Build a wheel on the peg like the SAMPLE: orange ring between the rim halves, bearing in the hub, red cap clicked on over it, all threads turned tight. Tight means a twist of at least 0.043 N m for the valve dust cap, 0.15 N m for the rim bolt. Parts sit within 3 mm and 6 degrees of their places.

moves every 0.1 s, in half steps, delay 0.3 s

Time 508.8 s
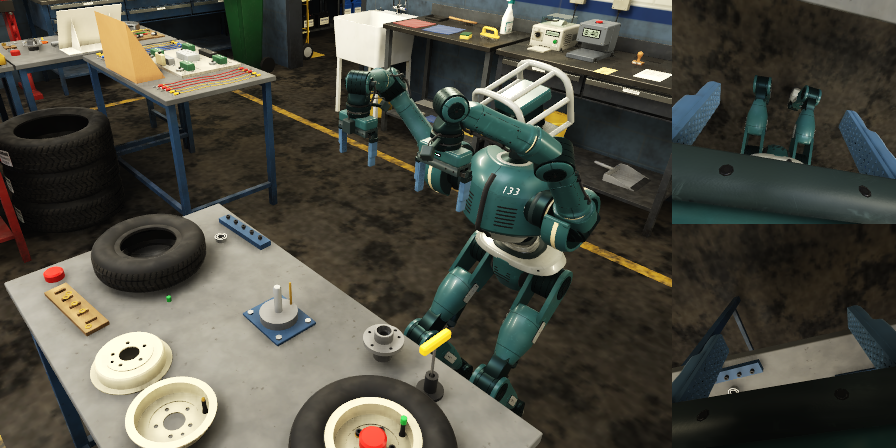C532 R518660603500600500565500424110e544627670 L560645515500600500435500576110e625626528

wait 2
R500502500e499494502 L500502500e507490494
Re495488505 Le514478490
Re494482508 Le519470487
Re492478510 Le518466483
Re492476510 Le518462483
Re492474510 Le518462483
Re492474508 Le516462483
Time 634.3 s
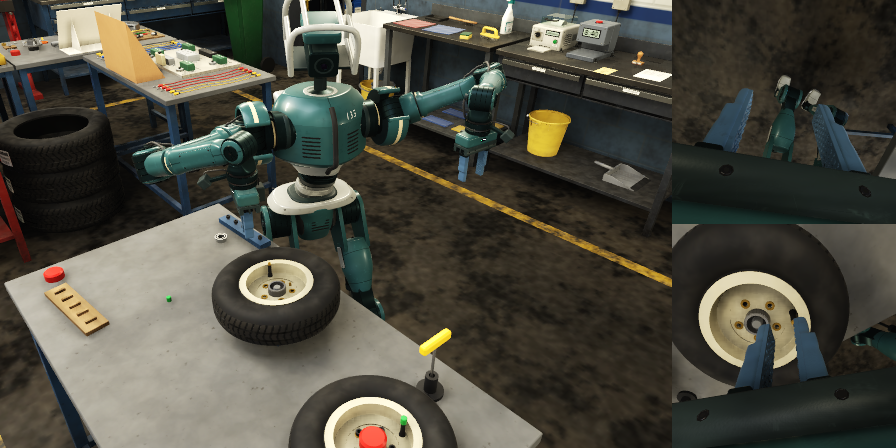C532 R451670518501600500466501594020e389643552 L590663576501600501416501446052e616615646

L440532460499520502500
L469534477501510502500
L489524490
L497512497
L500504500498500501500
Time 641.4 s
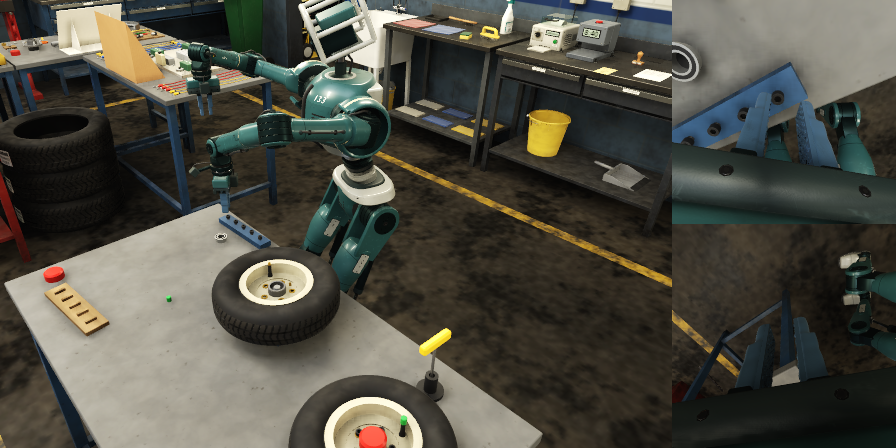C532 R385670716500600499594501535020e419643778 L415718624500600500496500600025e463629576

L500504500500500500475
hold
hold
hold
L500496500
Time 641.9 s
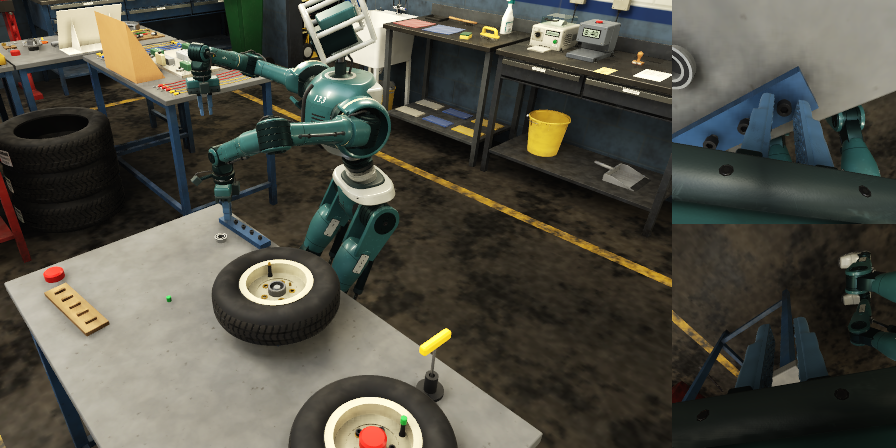C532 R385670716500600499594501535020e419643778 L416723623500600500496500600015e462632575

L500480500
L501460498
L509446485500494500500
L518442466500488500500
L532444434500478500500e560462453
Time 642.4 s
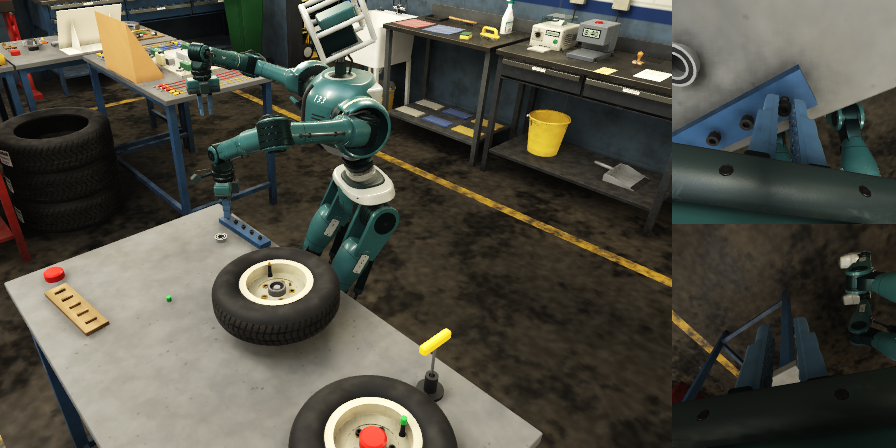C532 R385670716500600499594500535020e419643778 L416720623500600500496500600012e463632575

L548450405499468498500e580466442
L556456390499462498500e600476433
L559460385500460500500e608488437
L559462385500460500500e611512440
L559462384499460498500e612528446
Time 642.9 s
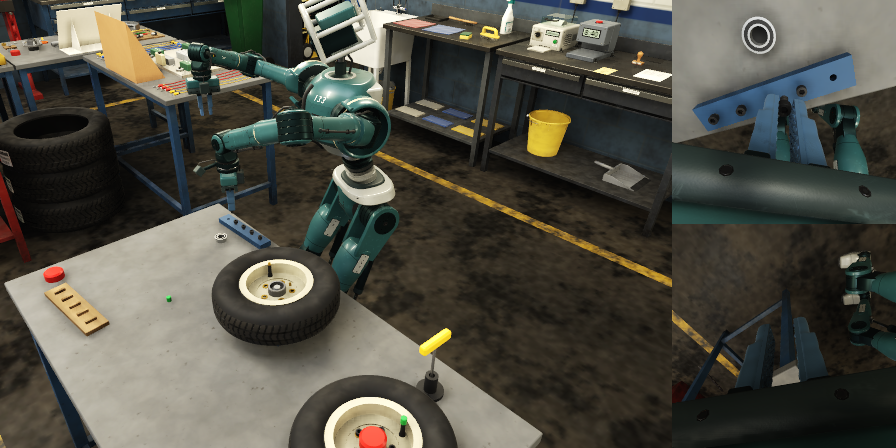C532 R385670716500600499594500535020e419643778 L424705606500600500476500597012e476623565

L558462382499460498500e608522462
L558462382499460498500e604528471
L559462384499460498500e600536478
L560462381499458498500
L560462379498458499500
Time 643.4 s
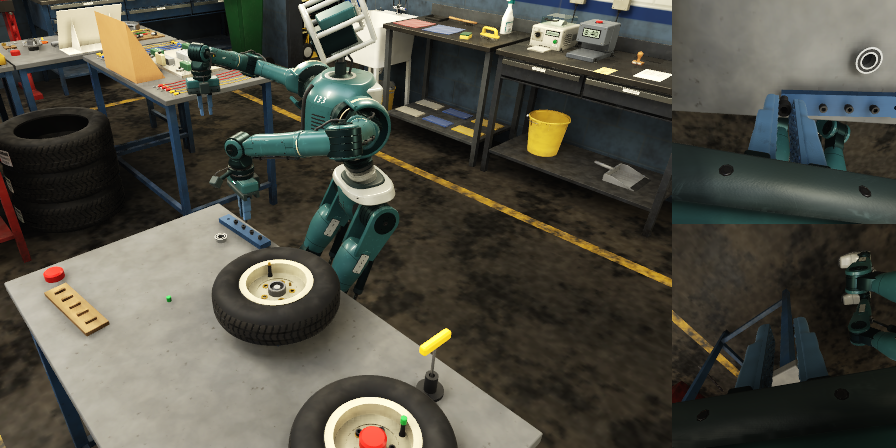C532 R385670716500600499594500535020e419643778 L440694575499600501442499582012e507625550

L558462382498460499500
L558462382499460498500
L556464382499460498500
L554482391498462499500
L548504405498468499500
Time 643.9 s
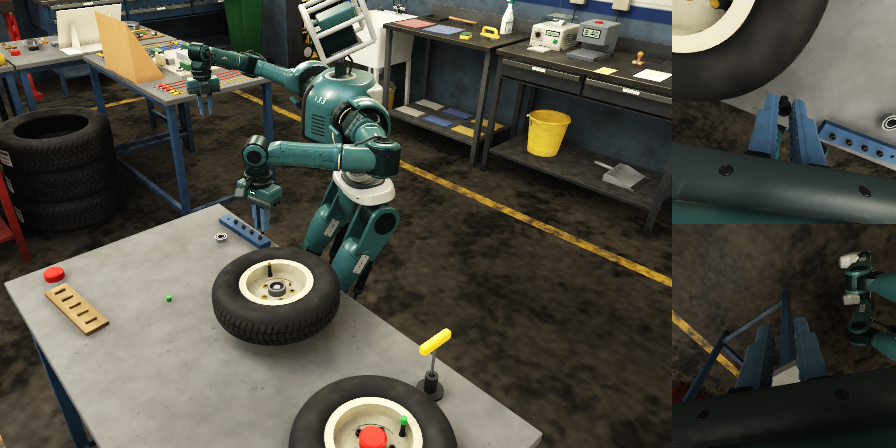C532 R385670716500600499594501535020e419643778 L456684543499600501416499554012e530634547

L534534431498478499500
L521556455499486498500
L510556477500492500500
L504542491498496501500
L501522498
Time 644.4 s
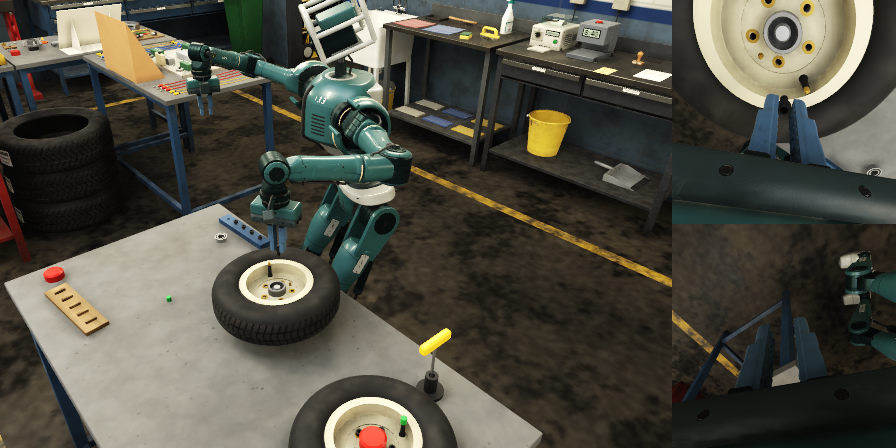C532 R385670716500600499594501535020e419643778 L468685519500600500404500528012e537639547

L500508500
hold
hold
L499512498
L500526494
